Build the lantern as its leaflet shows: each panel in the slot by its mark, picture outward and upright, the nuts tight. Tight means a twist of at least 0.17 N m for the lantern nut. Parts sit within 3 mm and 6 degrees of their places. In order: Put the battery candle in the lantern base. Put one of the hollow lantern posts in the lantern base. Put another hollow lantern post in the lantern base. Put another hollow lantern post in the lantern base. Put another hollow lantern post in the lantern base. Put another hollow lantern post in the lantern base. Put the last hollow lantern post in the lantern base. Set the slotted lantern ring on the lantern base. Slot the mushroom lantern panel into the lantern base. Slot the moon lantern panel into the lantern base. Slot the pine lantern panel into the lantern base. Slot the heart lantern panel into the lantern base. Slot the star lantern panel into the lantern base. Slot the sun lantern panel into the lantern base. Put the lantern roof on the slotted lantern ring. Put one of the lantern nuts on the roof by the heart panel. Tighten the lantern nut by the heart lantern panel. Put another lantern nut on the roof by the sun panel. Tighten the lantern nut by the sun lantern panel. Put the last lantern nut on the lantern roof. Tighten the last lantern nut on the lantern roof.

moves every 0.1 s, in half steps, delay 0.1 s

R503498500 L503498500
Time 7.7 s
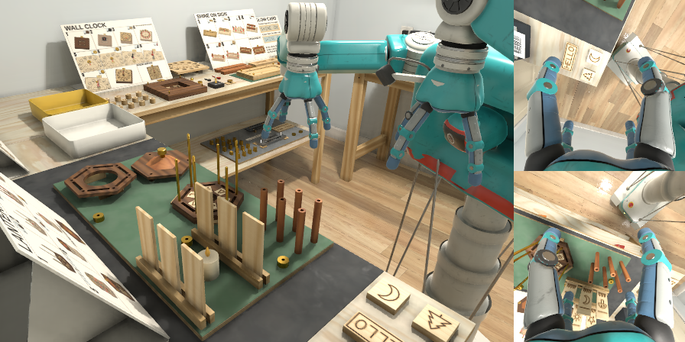C528 R524580442499600500537500407126t500427623i572500623m500572623r428500623e529558508 L568563380500600500463500593126t500573623i573500623m500427623r427500623e606538325

B496500497
B487500487
B476501474
R506492505 L506494505 B464501462
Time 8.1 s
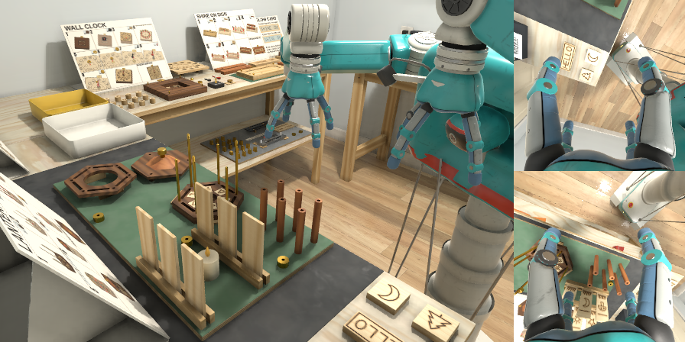C528 R529581448500600500534500406126t500427623i572500623m500572623r428500623e537558514 L570564384500600500466500594126t500573623i573500623m500427623r427500623e608538327

L503494505 B453500452
R504496502 B446500441
B440499430
R502498503 L501498502 B437499423
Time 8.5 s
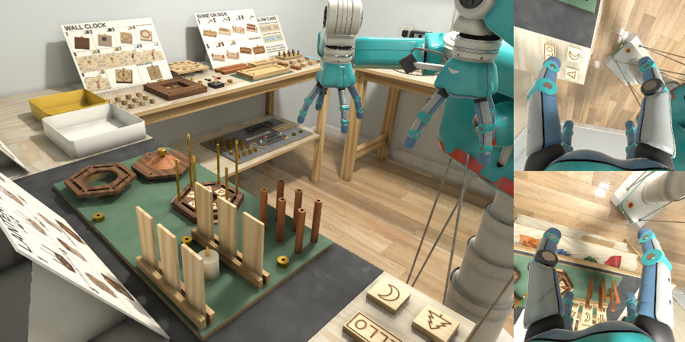C528 R552580468500600500522500402126t500427623i572500623m500572623r428500623e568558532 L585563399500600500478500598126t500573623i573500623m500427623r427500623e614538339

B437498417
B439498414
R498498501 L498498501 B444497415
R500496500 B452495422
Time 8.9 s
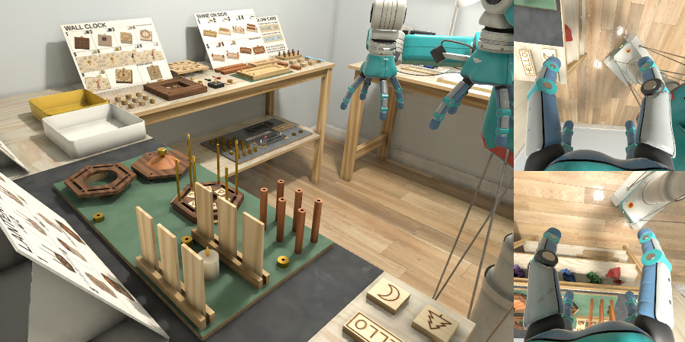C528 R582580490499600500506500400126t500427623i572500623m500572623r428500623e607558550 L603563416500600500494500600126t500573623i573500623m500427623r427500623e622538352

B461494431
B473493442
R498498497 L499498498 B485492454
hold
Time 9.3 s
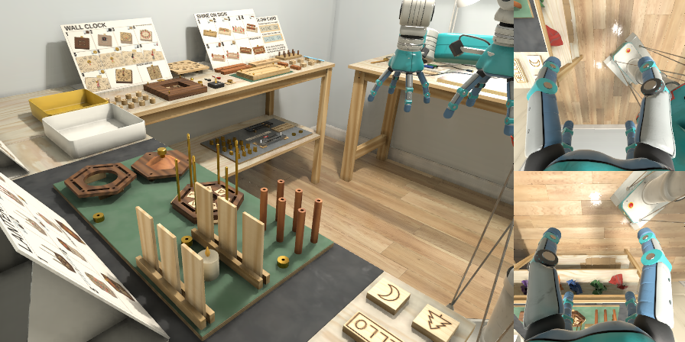C528 R598580501499600500495500400126t500427623i572500623m500572623r428500623e629558559 L611563426500600500505500600126t500573623i573500623m500427623r427500623e622538360

L497498500
R499498498
R504494495 L505496494
hold
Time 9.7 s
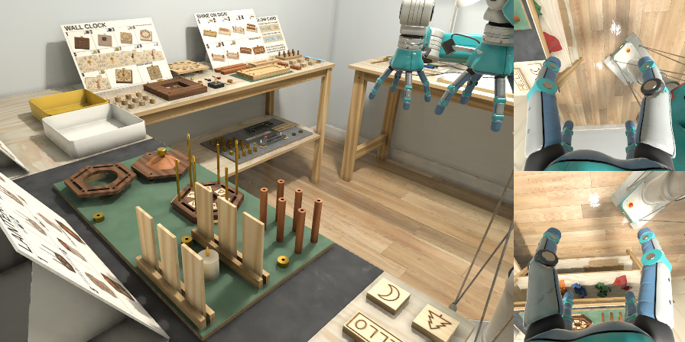C528 R598580504499600500492500400126t500427623i572500623m500572623r428500623e632558561 L610563428500600500508500600126t500573623i573500623m500427623r427500623e620538362

hold
L500498500 B500500500
B503500497
B509500490
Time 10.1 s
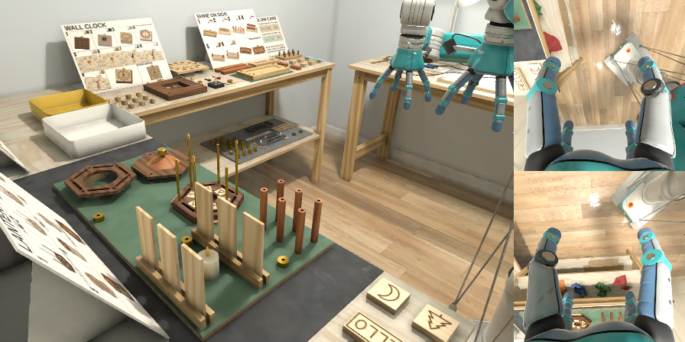C528 R598580505499600500491500400126t500427623i572500623m500572623r428500623e632558561 L609563429500600500509500600126t500573623i573500623m500427623r427500623e618538362

B518499483
B527499478
B536498475
R500498500 B544497467
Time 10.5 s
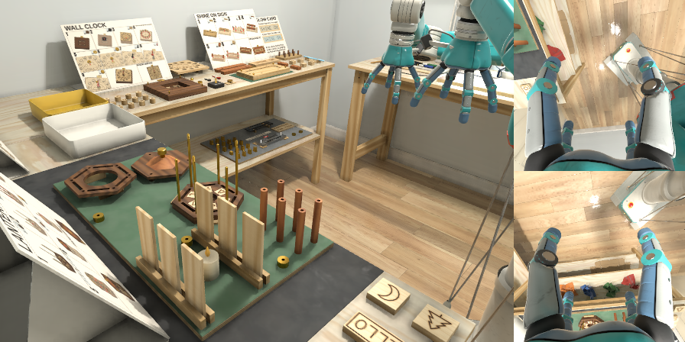C528 R592580517499600500481500402126t500427623i572500623m500572623r428500623e632558570 L595563440500600501520500598126t500573623i573500623m500427623r427500623e597538373

B551496460
L498498504 B557495456
B561493453
B565492450
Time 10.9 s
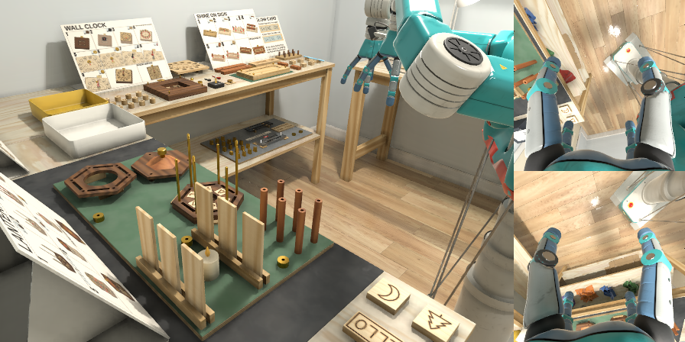C528 R581580541499600500463500407126t500427623i572500623m500572623r428500623e630558585 L569563465500600501537500593126t500573623i573500623m500427623r427500623e559538399

R501496502 B568490448
B569489447
B568487448
L503496500 B566485452
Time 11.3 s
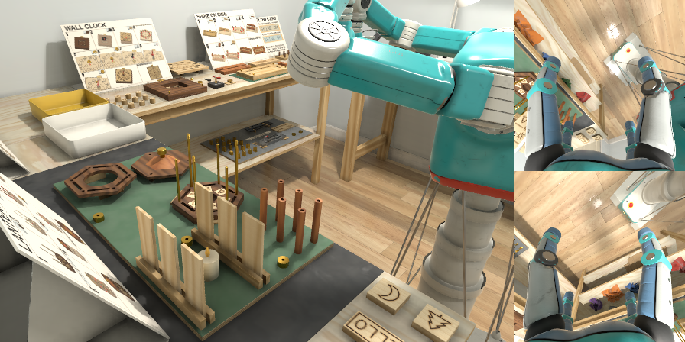C528 R573580571499600500443500418126t500427623i572500623m500572623r428500623e630558604 L544563500500600500557500582126t500573623i573500623m500427623r427500623e520538438

B562484456
B557482461
B552481467
B545479475
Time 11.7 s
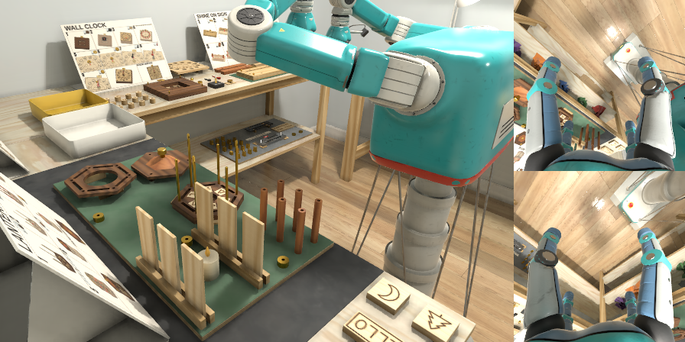C528 R569580599499600500429500430126t500427623i572500623m500572623r428500623e632558619 L528563534500600500571500570126t500573623i573500623m500427623r427500623e493538477

B536478482
B528477492
R504494495 B519476502
L503496493 B510475512
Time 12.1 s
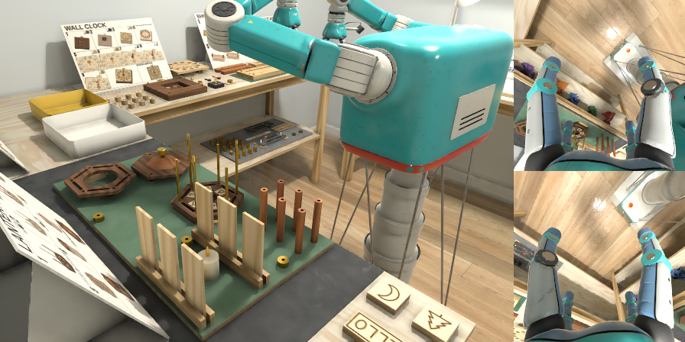C528 R570580613499600500422500437126t500427623i572500623m500572623r428500623e634558627 L523563553500600500578500563126t500573623i573500623m500427623r427500623e482537499

R502496496
R501496494
hold
hold
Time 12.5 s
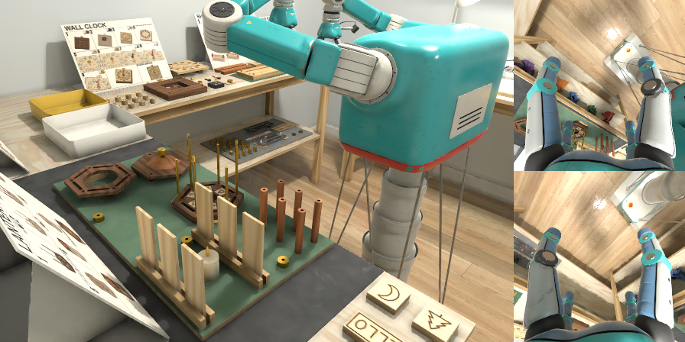C528 R566580611499600500425500434126t500427623i572500623m500572623r428500623e629558628 L521563548500600501575500566126t500573623i573500623m500427623r427500623e482538494

hold
hold
hold
hold
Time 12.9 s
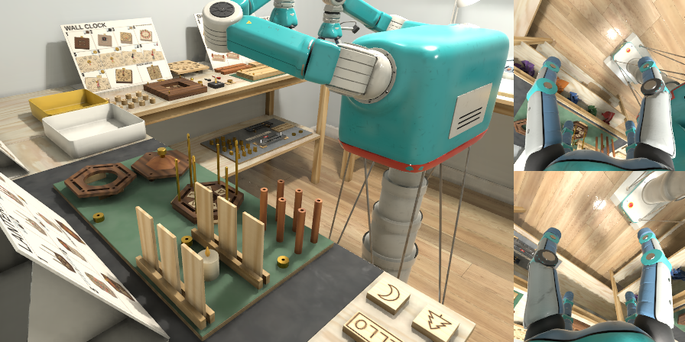C528 R566580611499600500425500434126t500427623i572500623m500572623r428500623e630558628 L522563549500600500576500566126t500573623i573500623m500427623r427500623e482538495

hold
hold
B500500501
B502500506
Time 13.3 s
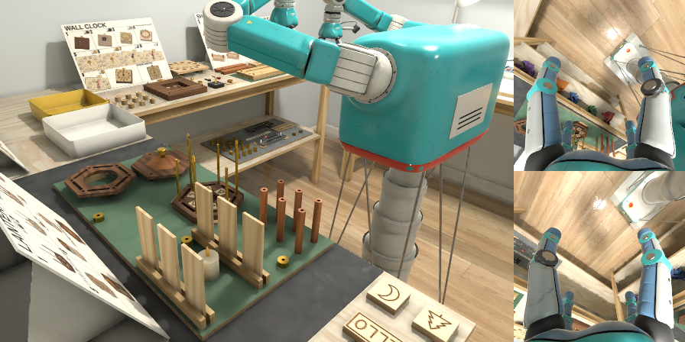C528 R566580611499600500425500434126t500427623i572500623m500572623r428500623e630558628 L522563549500600500576500565126t500573623i573500623m500427623r427500623e482538495

B505500513
B506500523
R499498498 B507501531
B509502535
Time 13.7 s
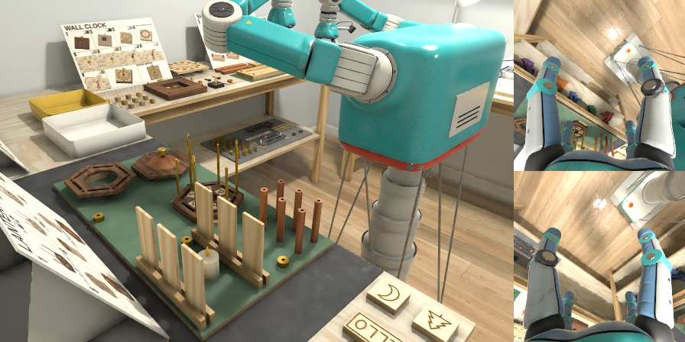C528 R560580611499600500428500431126t500427623i572500623m500572623r428500623e623558631 L518563547500600500572500569126t500573623i573500623m500427623r427500623e482538490

B511503538
L500498500 B513505543
R497498500 L499498498 B515506548
B516508548
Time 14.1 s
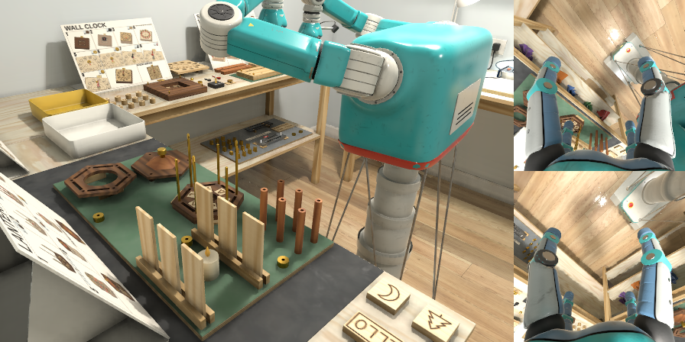C528 R542580607499600500439500421126t500427623i572500623m500572623r428500623e601558636 L510563538500600500562500579126t500573623i573500623m500427623r427500623e482538476

B517510547
B519512547
L499498498 B520515546
B521516549
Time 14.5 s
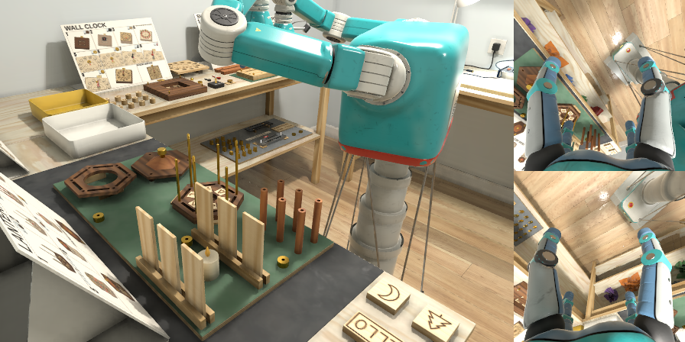C528 R517580598499600500456500410126t500427623i572500623m500572623r428500623e569558638 L500563523500600500544500590126t500573623i573500623m500427623r427500623e485538458

B523519551
R500496497 B524521554
B526523557
L502496499 B528526560
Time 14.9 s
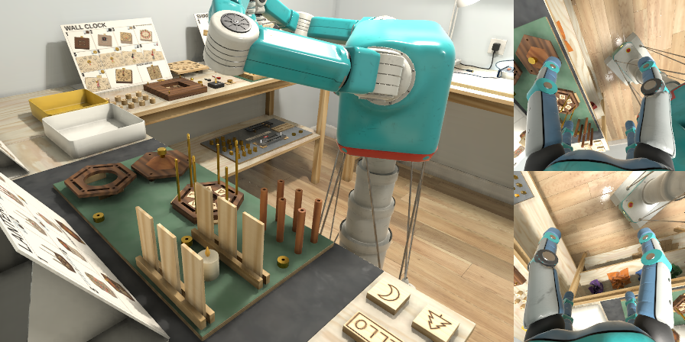C528 R492580582499600500477500403126t500427623i572500623m500572623r428500623e534558633 L492563506500600500523500597126t500573623i573500623m500427623r427500623e492538438

B529528561
B529530563
B529533563
B529535562
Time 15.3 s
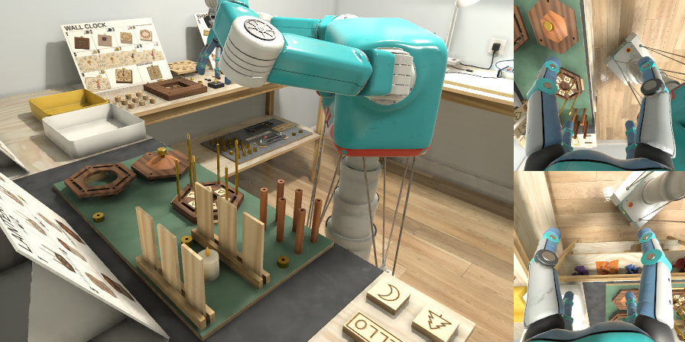C528 R467580559499600500502500400126t500427623i572500623m500572623r428500623e495558619 L486563485500600500498500600126t500573623i573500623m500427623r427500623e503538420

R499498498 B528538561
L502496499 B527540562
B527543560
B526546557
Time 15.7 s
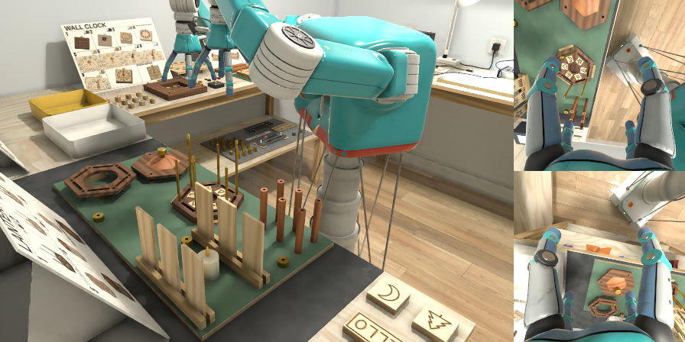C528 R448580531499600500526500403126t500427623i572500623m500572623r428500623e461558595 L485563464500600500474500597126t500573623i573500623m500427623r427500623e517538404

L500498500 B525548555
B524551553
B523553549
B521555545
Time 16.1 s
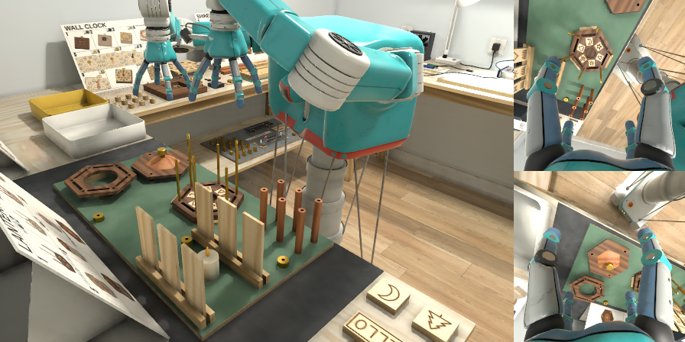C528 R437580502500600500547500412126t500427623i572500623m500572623r428500623e435558567 L488563444500600500453500588126t500573623i573500623m500427623r427500623e532538394

B519558542
B518560537
B516562532
B514564527
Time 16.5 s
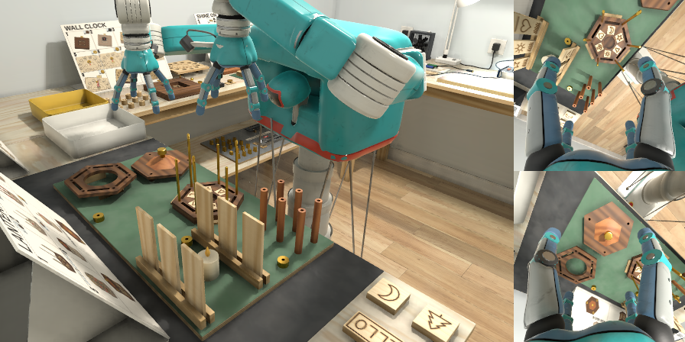C528 R432580477500600500562500422126t500427623i572500623m500572623r428500623e418558541 L493563429500600500438500578126t500573623i573500623m500427623r427500623e546538388

B512566522
B510567516
R502496503 B508569511
L501496502 B505570505
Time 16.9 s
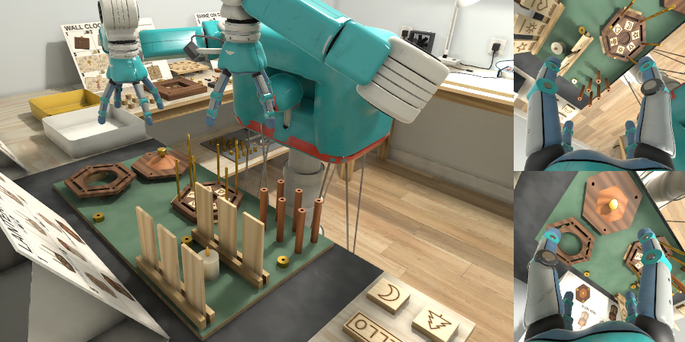C528 R431580460500600500571500430126t500427623i572500623m500572623r428500623e410558522 L497563420500600500429500571126t500573623i573500623m500427623r427500623e554538385

B503571498
B502573492
B500573486
hold
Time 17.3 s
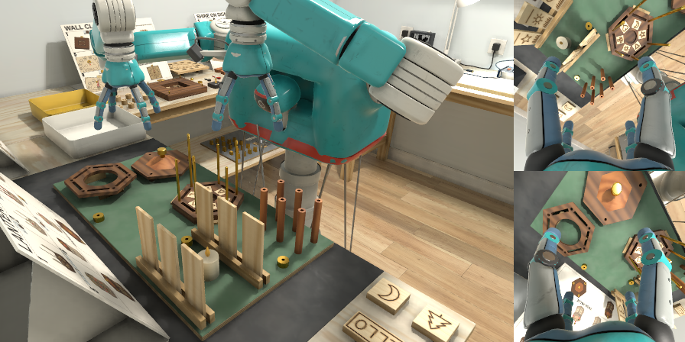C528 R430580460500600500570500428126t500427623i572500623m500572623r428500623e409558523 L494563419499600501430499572126t500573623i573500623m500427623r427500623e551538383

hold
hold
hold
hold
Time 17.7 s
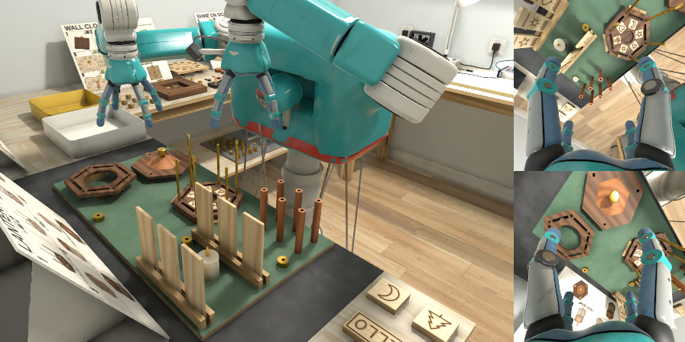C528 R434580455500600499574500433126t500427623i572500623m500572623r428500623e409558516 L501563417499600500426500567126t500573623i573500623m500427623r427500623e559538385

hold
hold
hold
hold
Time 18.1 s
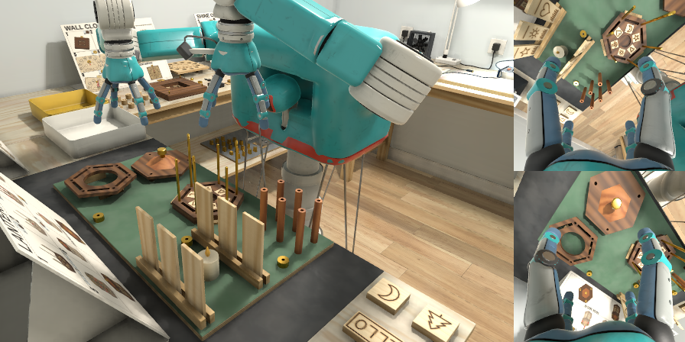C528 R430580463500600499569500427126t500427623i572500623m500572623r428500623e411558526 L494563421500600500432500573126t500573623i573500623m500427623r427500623e550538383

hold
R498498501t500498499i502500499m500502499r498500499 L497498500 B500501484
R489496515500504500500t500490495i510500495m500510495r490500495 L486498508500504500500
R490496531499506498500t500479487i522500487m500522487r478500487 L480494517499506498500
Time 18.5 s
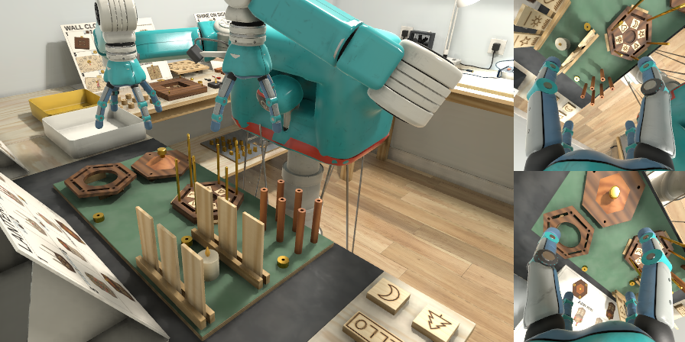C528 R431580461500600500570500428126t500424622i575500622m500575622r425500622e410558524 L495563419500600500430500572126t500573623i573500623m500427623r427500623e552538384

R497494517t500473480i528500480m500528480r472500480 L495496511
R503500490500498500500t500478481i523500480m500523480r477500480 L507500495500498500500
R507498485500496500500 L514498495
R509496491500496500500 L513494498500496503500
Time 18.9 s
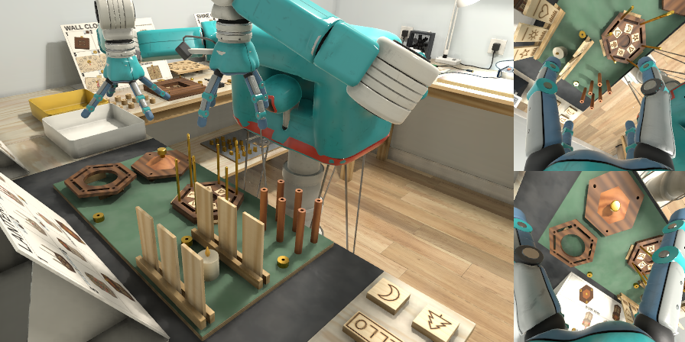C528 R430580464500600499568499426126t500397601i603500602m500603602r397500602e410558527 L493563421500600500432500574126t500573623i573500623m500427623r427500623e550538384

R505496494 L509496499
R501498494 L503498498500498500500
R498504497501512502500t500505505i495500505m500495505r505500505e498492504 L497504490500506497500t500492500i492500500m500508500r508500500e506496498
R492514499501536502500t500511509e493474517 L492518469500520500500t500488500i488500500m500512500r512500500e517494496
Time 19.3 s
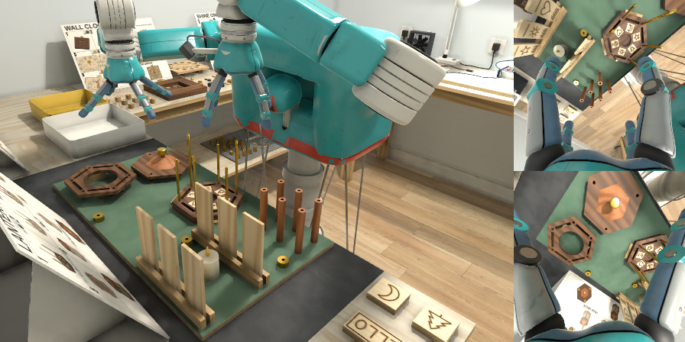C528 R430581462500600500566500425126t500397601i603500602m500603602r397500602e411557526 L494564419500600500433500574126t500571623i571500623m500429623r429500623e551537383

R482526498500562500500t500510508i494500506m500494506r506500506e490458527 L484532443500536500500t500489500i489500500m500511500r511500500e529492492
R473536497500584500500t500500499i503500497m500503497r497500497e491454529 L476544419500548500500t500491499i489500499m500511499r511500499e528484495
R468542496500598500500t500495496i493500506m500493506r507500506e493476522 L470550406500556500500t500494500i489500500m500511500r511500500e524490495
R468542496500602500500t500490490i503500497m500503497r497500497 L470552403500558500500t500495500i489500500m500511500r511500500e508514494
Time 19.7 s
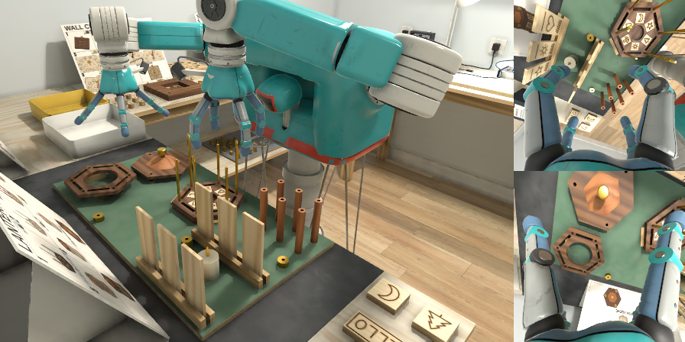C528 R424588461500600500514500401126t500406610i597500608m500597608r403500608e409549530 L489573403500600500460500592098t500557623i555500623m500445623r445500623e556535382

R468542496500600500500t500498496i501500498m500501498r499500498 L472560409500556500500t500495500i488500500m500512500r512500500e495534493
R470544496500600500500t500500498i502500497m500502497r498500497 L476574421498550501500t500494500i488500500m500512500r512500500
R470544496501600502500t500504502i498500501m500498501r502500501 L483586441498538501500t500492500i488500500m500512500r512500500
R470542496501600502500t500508506i488500509m500488509r512500509 L491600470498522501500t500491500i488500500m500512500r512500500
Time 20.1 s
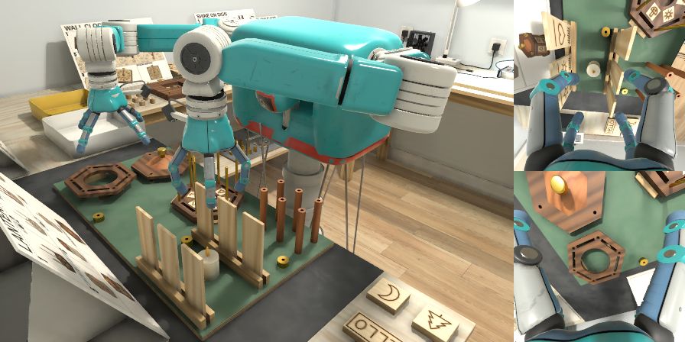C528 R417598460500600500442500418126t500404607i595500608m500595608r405500608e408554531 L483589386501600500495500600078t500550623i541500623m500459623r459500623e555544381

R469542495500602503500t500502502i499500501m500499501r501500501 L497600490t500491500i489500500m500511500r511500500
R469544495498602501500 L500580500t500491500i495500500m500505500r505500500
R473540497500592500500 L502552503t500488500i495500500m500505500r505500500
R477530499501574502500t500499499 L502522503t500495500i496500499m500505499r504500499
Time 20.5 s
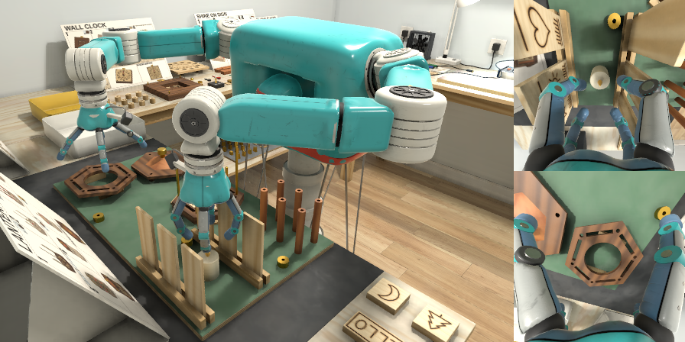C528 R411608459500600500402501478126t500407609i593500610m500593610r407500610e409559531 L482607385500600500499500600056t500537623i532500623m500468623r468500623e555553380

R484520499501552502500e501506502 Lt500487496i478500492m500522492r522500492
R494508499498524501500 Lt500495500i499500500m500501500r501500500
Lt500489497i488500496m500511496r512500496
Lt500502501i510500503m500490503r490500503
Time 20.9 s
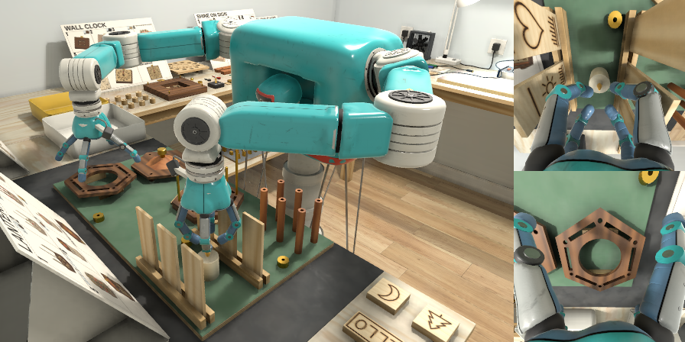C528 R408611458500600500400500502126t500406609i594500610m500594610r406500610e409560531 L483608385500600500498500600036t500527622i522500621m500478621r478500621e555553380

R501496502500500500500 Lt500503501
hold
hold
R502494503 L501494502
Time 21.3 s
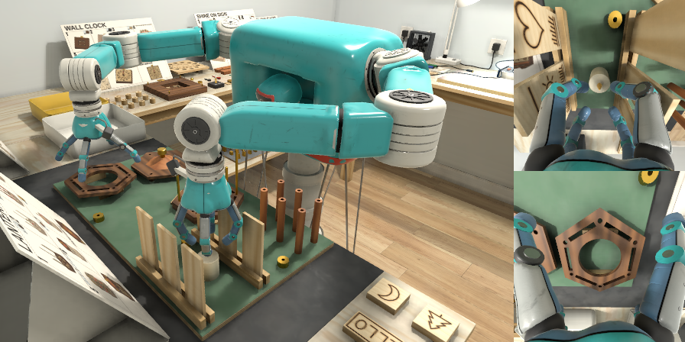C528 R408611458500600500400500502126t500406609i594500610m500594610r406500610e409560531 L483608385500600500498500600046t500530623i530500623m500471623r470500623e555553380

R502492503
hold
L501496502
hold
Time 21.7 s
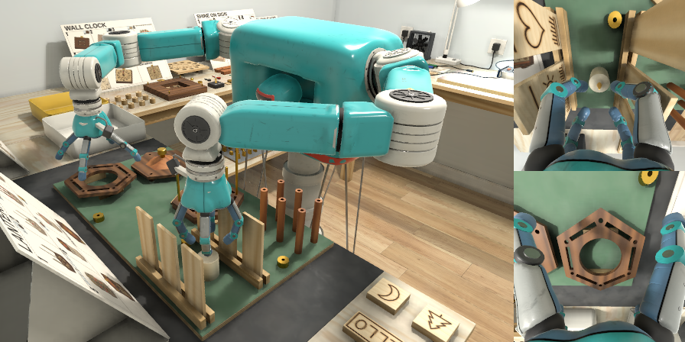C528 R408611459500600500400500502126t500406609i594500610m500594610r406500610e409560531 L483608385500600500498500600046t500530623i530500623m500470623r470500623e555553380

L500498503
L499520506
L496546508
R501498502 L495556506
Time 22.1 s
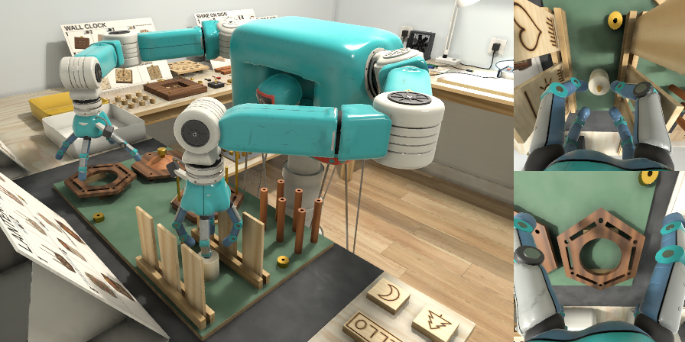C528 R408611459500600500400500502126t500406609i594500610m500594610r406500610e409560531 L482612386500600500498500600046t500530623i530500623m500470623r470500623e555555380

L498550504
L501530502500502500500
hold
L501498502
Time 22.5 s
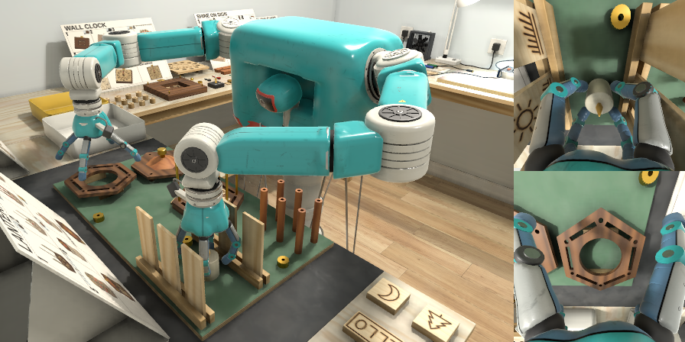C528 R408611459500600500400500501126t500406609i594500610m500594610r406500610e409560531 L482620386500600500499500600046t500530623i530500623m500470623r470500623e554559380

hold
Lt500498500i498500500m500502500r502500500
Lt500496500i496500500m500504500r504500500
Lt500496500i496500500m500504500r504500500
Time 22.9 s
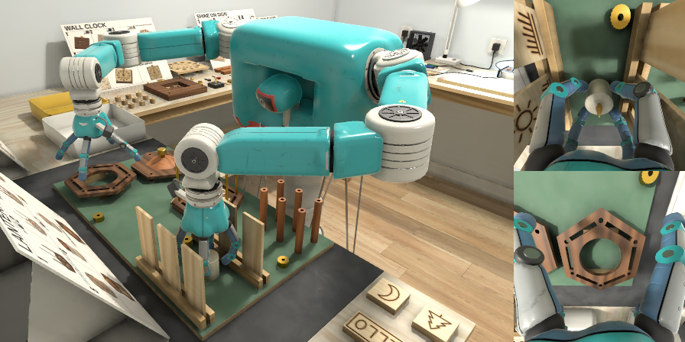C528 R408611459500600500400500502126t500406609i594500610m500594610r406500610e409560531 L482620386500600500499500600043t500528623i529500623m500472623r471500623e554559380

Lt500496500i496500500m500504500r504500500
Lt500496500i496500500m500504500r504500500
Lt500496500i496500500m500504500r504500500
Lt500501500i500500501m500499500r505500500
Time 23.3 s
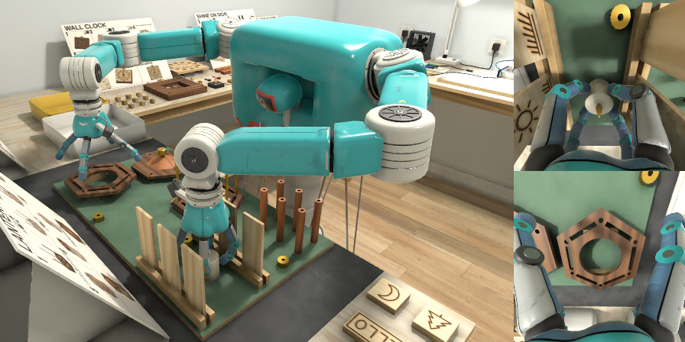C528 R408611459500600500400500502126t500406609i594500610m500594610r406500610e409560531 L482620386500600500499500600036t500524623i525500623m500475623r475500623e554559380

Lt500496499i493500498m500507498r506500498
L501496502t500489495i484500493m500516493r515500493
L501476502t500486494i480500490m500520491r518500491
L501446502t500488495i482500492m500517493r516500493
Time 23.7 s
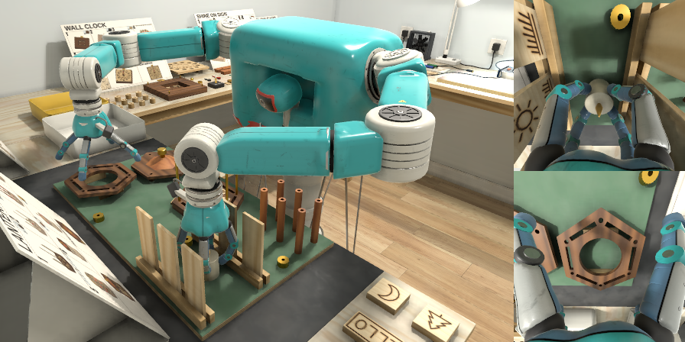C528 R408611459500600500400500502126t500406609i594500610m500594610r406500610e409560531 L482618386500600500499500600033t500523623i524500623m500476623r477500623e554558380

L498410501
L501386502m500517493r516500493
L500376510500502500500
L499378526500506500500
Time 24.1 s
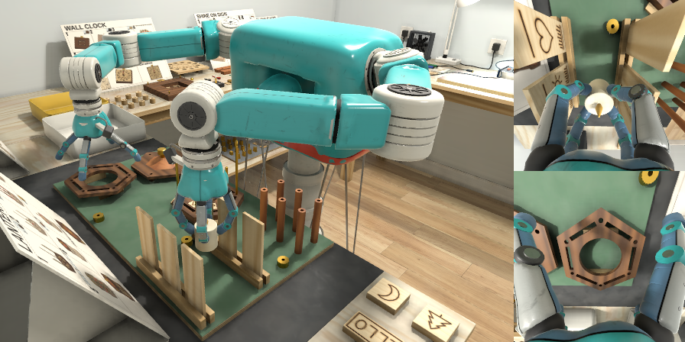C528 R408611459500600500400500501126t500406609i594500610m500594610r406500610e409560531 L481596387500600500500500600033t500523623i524500623m500477622r477500623e554548381

L493402559500514500500t500488495i481500492m500518492r517500492
L491434595502524499500t500487495m500519492r518500492
L489460616502530499500t500487494i480500491
L487472623500530500500m500520491r519500491
